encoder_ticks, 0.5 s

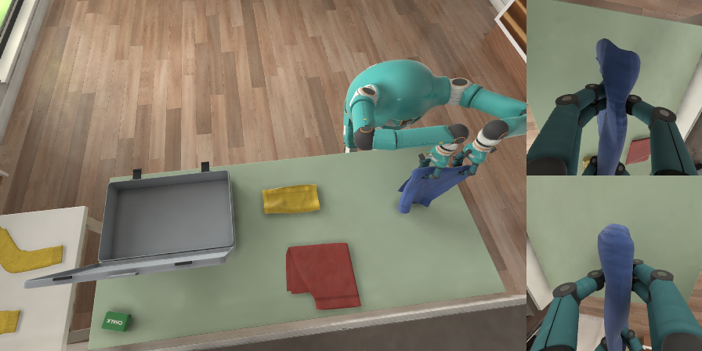R joints 136 56 -66 101 102 -103 -102, 496 -69 250, 22 0 -98, -98 0 -22, 4, tips 0 -11 143, 12 10 145, -12 10 145. L joints 137 58 -68 102 -78 101 77, 498 81 249, 23 1 -97, 97 1 23, 4, tips 0 11 143, 12 -9 145, -12 -10 145. Torso joints 341. Base. Camera 880 -817 1269, -41 5 -91, 12 99 0
3590,2684,1296,3203,3208,881,888,4,0,-11,143,12,10,145,-12,10,145,3606,2708,1269,3213,1166,3202,2927,4,0,11,143,12,-9,145,-12,-10,145,341,0,0,2048

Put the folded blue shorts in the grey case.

3689,2683,1267,3130,3216,867,837,0,0,11,131,12,-6,137,-12,-7,137,3706,2705,1237,3145,1176,3217,2880,0,0,-10,132,12,7,137,-12,8,136,340,0,0,2048
